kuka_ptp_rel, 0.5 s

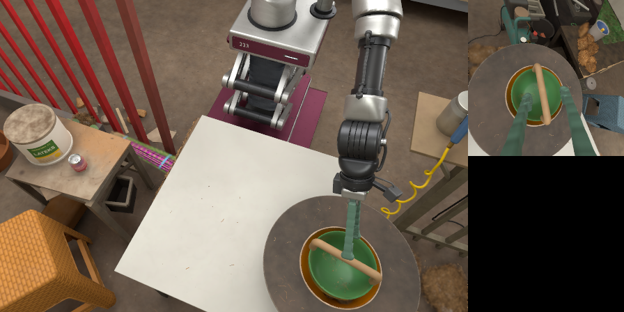R joints -48 59 -29 73 -126 -25 -89, 696 415 752, 46 28 -85, 89 -17 43, 60. Torso joints 56. Camera 1014 253 1519, -49 -20 -85, -37 93 0

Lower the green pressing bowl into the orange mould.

PTP_REL {A1 -2.53, A2 -6.51, A3 -2.66, A4 5.04, A5 -1.87, A6 -2.25, A7 0.68}
